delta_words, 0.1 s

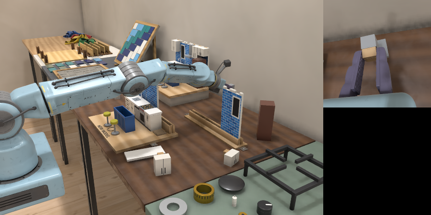R 287 437 1288, 76 45 47, 53 1 -85, 19. Base. Camera 568, -1 38 92, 100 2 0

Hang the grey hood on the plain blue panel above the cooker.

R up 2 tipaway 0 close 7 B500500500
